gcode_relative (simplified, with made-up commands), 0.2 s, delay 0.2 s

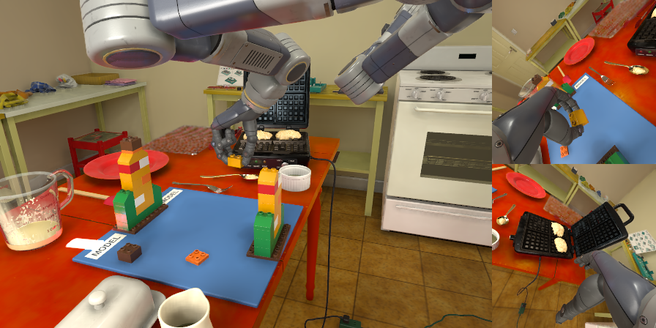R 398 -502 239, 0 0 -100, 100 -1 0, 96, tips 15 -12 123, 21 106 124, 4 106 125, -13 107 122, -28 104 102. L 451 48 162, 1 0 -100, -99 -13 -1, 25, tips 15 -27 124, 24 -67 125, 6 -67 125, -10 -43 56, -22 -42 51. Base. Camera -2 584 414, 58 -73 -35, -79 -62 -2

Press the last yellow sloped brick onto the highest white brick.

T2 G91 G1 X-30.9 Y2.5 Z8.5 A-0.1 B0.0 C4.1 S10.2
